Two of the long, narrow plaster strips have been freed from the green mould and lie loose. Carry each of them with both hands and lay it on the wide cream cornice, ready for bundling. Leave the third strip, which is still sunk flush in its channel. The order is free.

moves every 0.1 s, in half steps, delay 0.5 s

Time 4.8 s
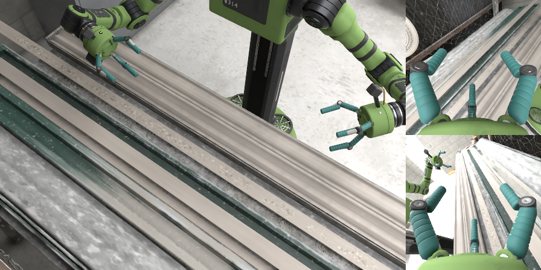C558 R450704426573519434435488425102e439731513 L577708377403516480478484596102e638732449

hold
R497502503503500500500 L493502499496500499500
R490506507509502503497 L484506496490502496497
R481514517518504504500 L466512492480504492500
R470524526528506505500 L449520487470506488500
R460534534538506506500 L435526485461508483500
R454540537545508507495 L425534484458510477495
R451544539548510510500 L423538482457510473500
R453546541550514511500 L423540482458512471500
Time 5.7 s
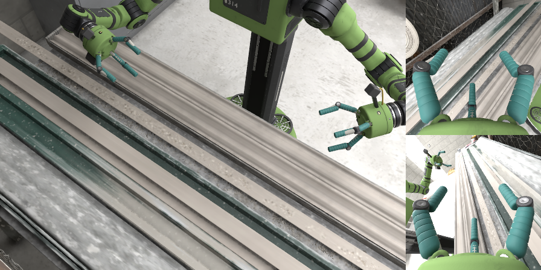C558 R449704427572522434435490425099e438730514 L575708376403517480478489597099e637733448

R453548541550516511500 L427544483460512470500
R454550539548518513496 L432544485462514467496
R454552539548518513500 L435548485465514464500
R456554538547520514500 L439550486469516463500
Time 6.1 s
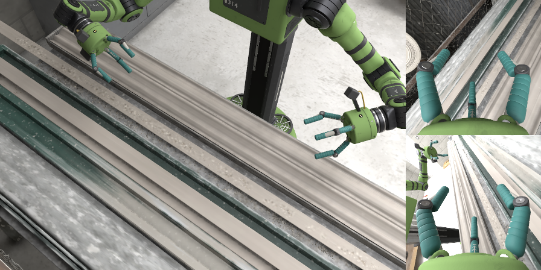C558 R443710432568539438432504427094e434725518 L564713374405524481483512598094e635733443

R457554536546522513500 L443552487472516460500
R458558535546522516500 L447554489478516457500
R460558534544524517500 L453556488480516454500
R463560533544524517497e488472519 L457558490485516452497
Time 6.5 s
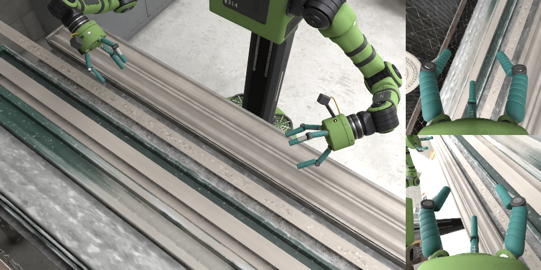C558 R435718438560559446425517436090e430719523 L553720371408536482494534594090e635731437

R464562532541526517500 L463560490487516452500
R463564531540528519500 L467562491490516449500
R465566531539528520500 L473564491493514446500
R467566529539528520500 L479566491496512444500
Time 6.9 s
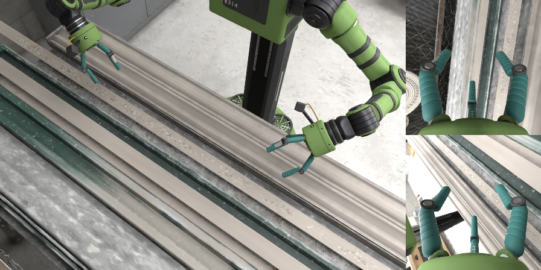C558 R429727444549575456417525451090e428715525 L544728369417553484512545588090e635723427

R468568528537530522500 L484566490500512442500
R470570526536530523500 L487568493504512440500
R471572525536532526500 L489568495507510438500
R472574523535532527500 L491568497507508435500
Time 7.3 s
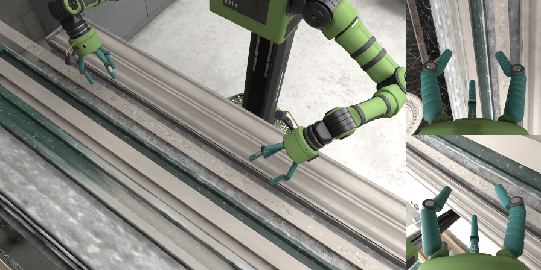C558 R423737449535588468408525469087e426712527 L538738368432572487532545583087e632713414

R474570522530530526500 L496564499508508436500
R476566519527528523500 L500560500508506439500
R482554516522522521500 L501548501509504447500
R489542512516516515500 L501536501507502460500
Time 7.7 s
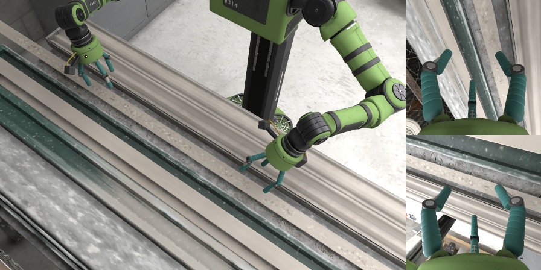C558 R418747453520596482402518489087e427713527 L535749367457590492550530581087e619715405

R493526507509510511500 L501520501505500474500
L501510501501500487500
hold
hold
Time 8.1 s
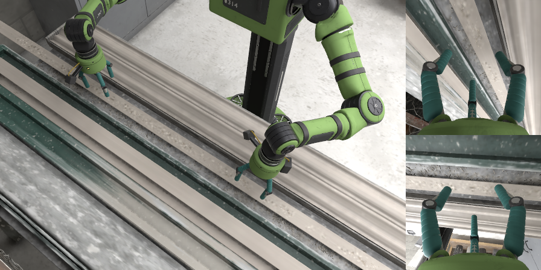C558 R415758456505600496400505507087e427715525 L535758367489599498559508580087e602717399

hold
R500504500 L499506499
R500526500 L499528499
R501552501501502499500 L499554499
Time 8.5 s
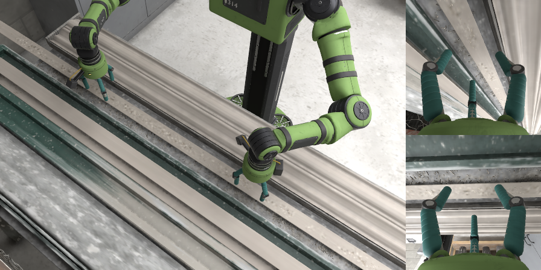C558 R414761457500600499401500511087e428715525 L535761367500600500560500580087e597718397

R501570501 L499570499
R501574501 L499574499
R500564500 L500564497
R501552501 L500552500
R501534501 L501532501
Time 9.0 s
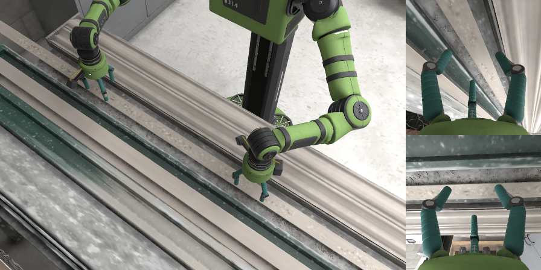C558 R414763457500600499401500511087e428716525 L535763367500600500560500580087e597719398

R503518503 L501518501
L501508501
hold
R499500501
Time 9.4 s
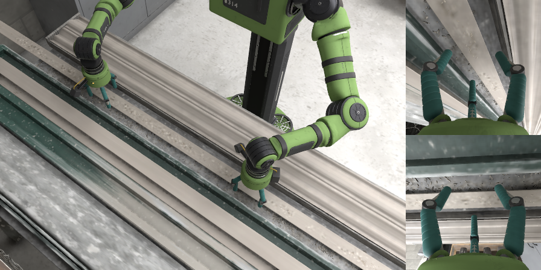C558 R414774457501600500401501512087e430720525 L535774366500600500560500580087e596722399

R499500501499500501475 L501500501500500500473
hold
R500500500
hold
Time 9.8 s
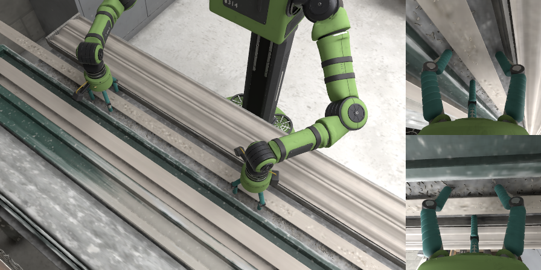C558 R414777457501600500401501512087e430721525 L535777366500600500560500580087e597722400

R499500499500500500493
hold
L499498499500500500492
R500492500 L500490500
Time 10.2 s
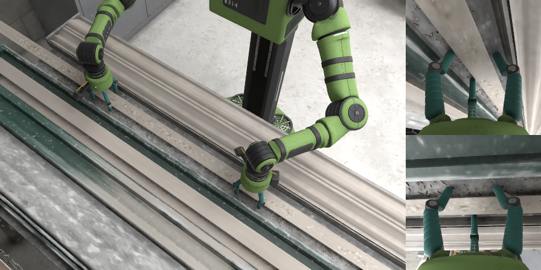C558 R414777457500600500401500512066e430721526 L535777367500600500560500580065e597722400

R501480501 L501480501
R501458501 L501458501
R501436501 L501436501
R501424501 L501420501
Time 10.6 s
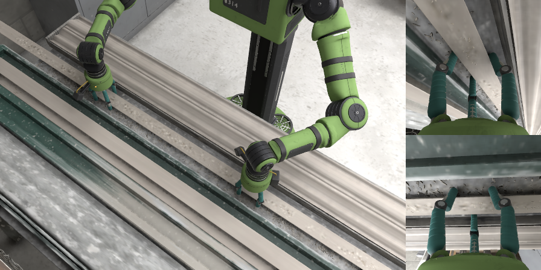C558 R414777457500600500401500512066e430721525 L535777367500600500560500580065e597722400

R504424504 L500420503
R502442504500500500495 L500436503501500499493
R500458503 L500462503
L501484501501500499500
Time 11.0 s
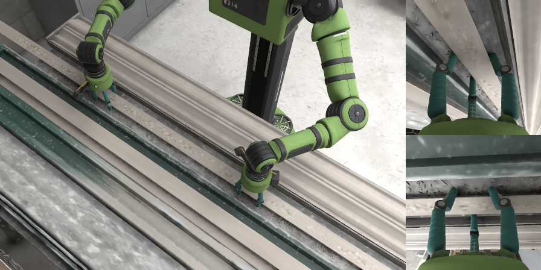C558 R414775457500600500401500512066e430719526 L535775367500600500560500580065e598721399

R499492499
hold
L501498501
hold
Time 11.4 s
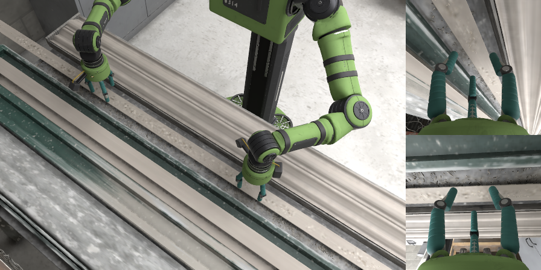C558 R414763458500600499401500512066e428716526 L535763367499600500560501580065e597718397

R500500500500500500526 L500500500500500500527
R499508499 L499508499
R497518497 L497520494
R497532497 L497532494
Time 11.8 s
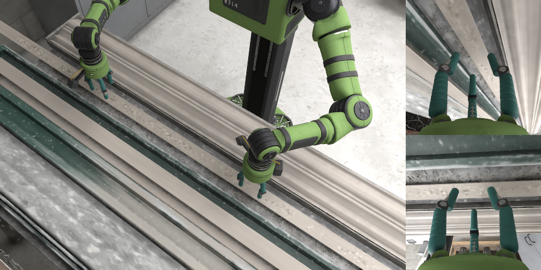C558 R414762458500600500401500512062e428715526 L535762367500600500560500580060e597717397

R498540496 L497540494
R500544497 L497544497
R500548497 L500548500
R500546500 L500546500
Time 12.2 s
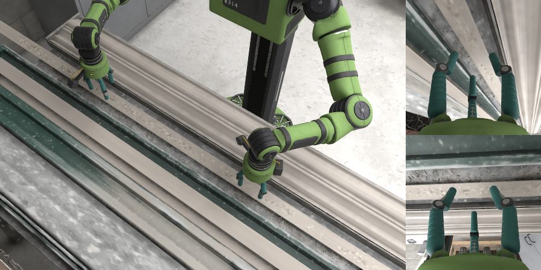C558 R414762457500600500401500512088e428716525 L535762367500600500560500580084e597717397

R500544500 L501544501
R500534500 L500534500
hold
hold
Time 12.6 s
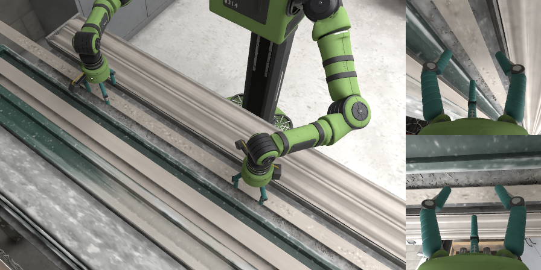C558 R414768457500600500401500512088e429718525 L535768366500600500560500580087e597719398

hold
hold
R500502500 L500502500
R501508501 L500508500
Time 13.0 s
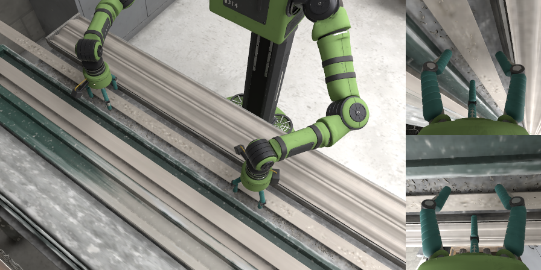C558 R414775457500600500401500512088e430720525 L535775366500600500560500580087e597721399

R500514503 L500514500500502500500
R502514504
R502510504 L501510501
L501504501500500500500
R501502501500502500500
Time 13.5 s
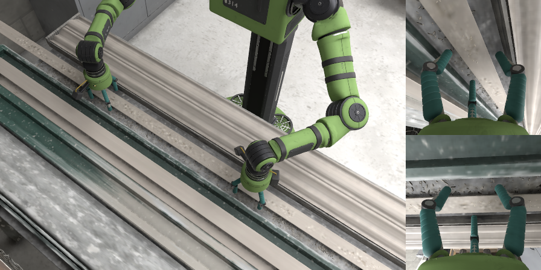C558 R414776457500600500401500512088e430720525 L535776366500600500560500580087e597721399

L500500500
R500500500500500500474 L500500500500500500473
hold
hold
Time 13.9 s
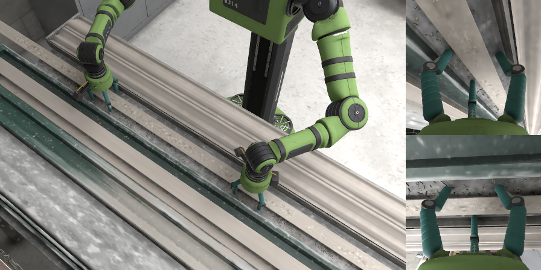C558 R414778457500600500401500512088e430720526 L535777366500600500560500580087e597722400

R500502500500500500500
R500502500500502500493
hold
L499502499500500500492
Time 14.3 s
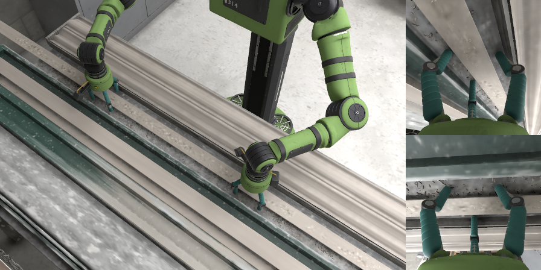C558 R414778458500600500401500512076e430720526 L535778366500600500560500580084e597722400

R500496500 L499496499
R501488501 L500488500
R501474501 L500474500
R501456501 L500458500
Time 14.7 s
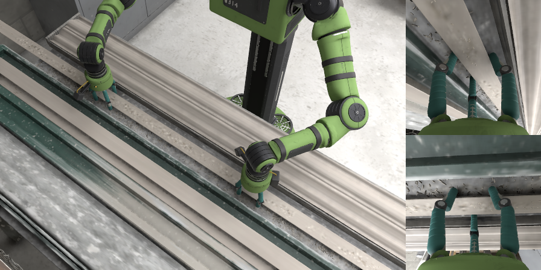C558 R414777458500600500401500512066e430720526 L535777367500600500560500580065e597722400

R500440500500500500500 L500440500
R503434500 L501430501
R503436503 L502432504
R501442501 L500430503
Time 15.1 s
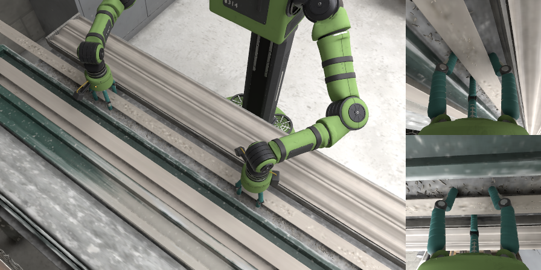C558 R414777458500600500401500512066e430720526 L535777367500600500560500580065e597722400

R501454501 L500444503
R501466501 L500456503
L500472503
hold
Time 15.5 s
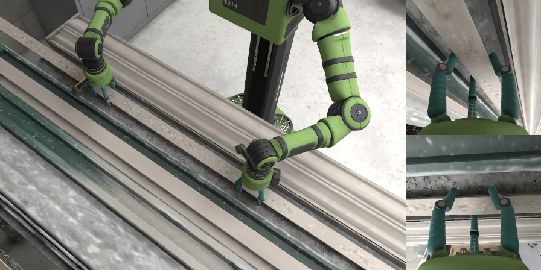C558 R414770457500600500401500512066e429717526 L535770366500600500560500580065e598719398

R503492503
hold
hold
R509488511 L506484511
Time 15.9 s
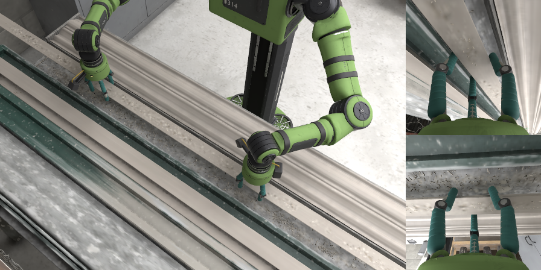C558 R414763457500600500401500512066e428715526 L535763366500600500560500580065e597717397

R515484519 L513478521
R525478535 L525472538e537484502
R537478549 L535472550e552480506
R545486560 L544480561e561482511
R551496565 L550490569e568484518
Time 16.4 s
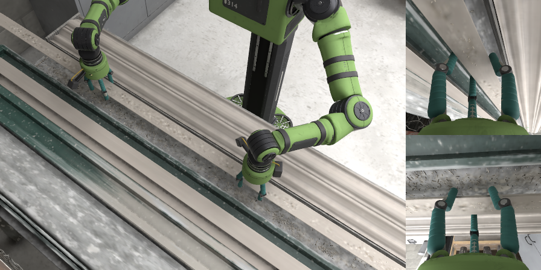C558 R414763457500600500401500512066e428715526 L535763366500600500560500580065e598717397

R553506569 L553502572e570486522
R553512569 L553508572
R553518567 L550512569
R547520561 L545516563
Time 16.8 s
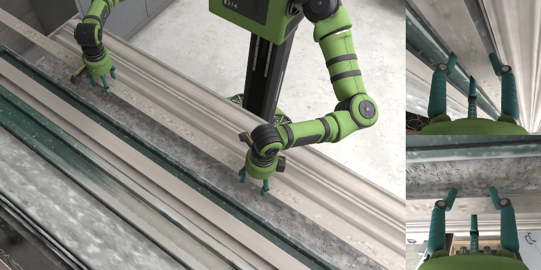C558 R418760462500600500401500512066e427714533 L539760371500600500560500580065e604714398

R535522547 L535518550
R525522532 L524518536
R513522518 L513518521
R507522510 L506516511
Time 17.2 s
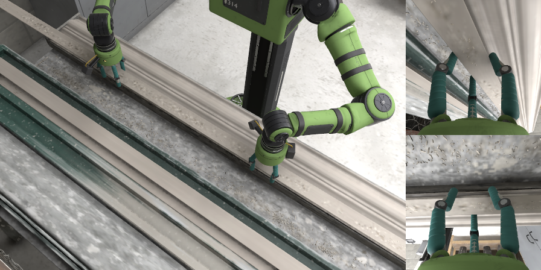C558 R425762472499600499401500512066e428711544 L547762382500600499560501580065e615712402

R504518504 L502512504
R501512501 L500506503
R501506501 L500502503
hold
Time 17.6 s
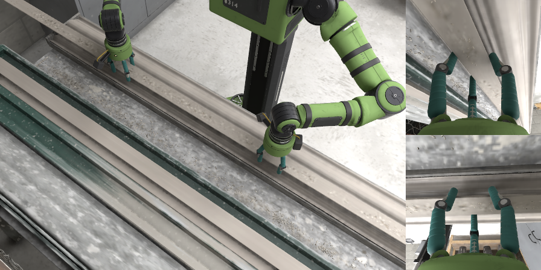C558 R431766480500600500401500512066e429710550 L552766389500600500560500580065e621711404

hold
hold
R501506501500500500514 L500504503500500500514
hold
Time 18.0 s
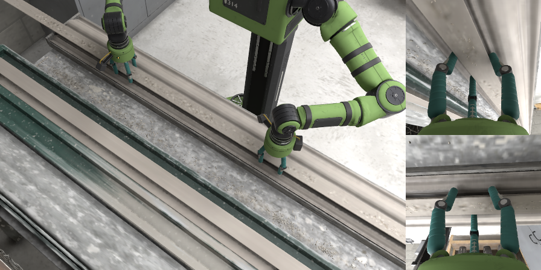C558 R431769480500600500401500512066e430710551 L553769389500600500560500580065e621712405

hold
hold
R499492499 L500496500
R499478499 L500480500
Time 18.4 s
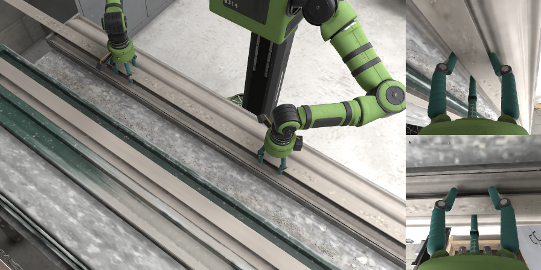C558 R432769480500600500401500512070e430710550 L553769390500600500560500580070e621712405

R496470496493500504500 L497470494494500506500
R490472490485500513500 L493472487483500512500
R482476478475500520504 L485476475474500519504
R474478464469500523500 L476478464469500523500
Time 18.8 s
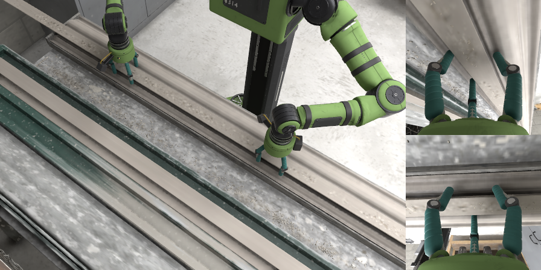C558 R432769480500600500401500512080e430710550 L553769390500600500560500580079e621712405

R462476450469500523507 L468476447469500523507
R450474433471500522500 L459476433474500522500
R444476425475500518504 L451478423476500519504
R437478418481500515500 L447480416481500515500
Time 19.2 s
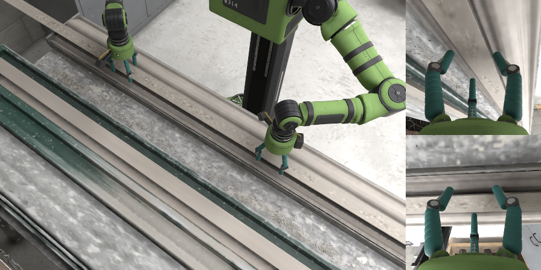C558 R430765479495600494401496512081e429708552 L552765388495600493560508580080e623709405

R436480417485500510500 L445480412485500510500
R436482414 L444482408
R431486410497500503500 L442484404497500503500
R428488404506500497500 L439488398504500498500
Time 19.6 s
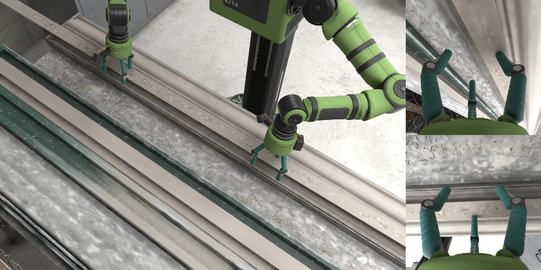C558 R424761470483596478402486513092e429708553 L546761379484596478558527577091e624708405

R422492399510500493500 L435492394510500493500
R421494394517498488500 L431494390517500488500
R425496399519498485500 L432496394519500485500
R435498408524498484500 L441498405522500482500
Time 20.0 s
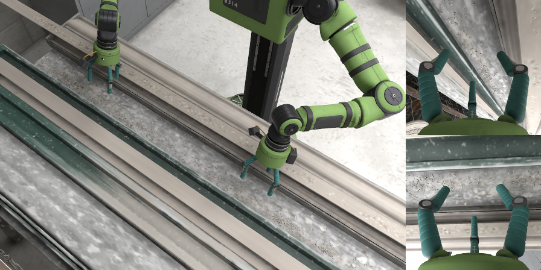C558 R414759457479594472403483514092e429713542 L538759365480594473556534575091e615713402

R446498424525500482500 L450500419524500481500
R460498443524500484500 L465498441524500481500
R474498461524500484500 L474498461521500481500
R482500475522500485500 L484498476521500481500
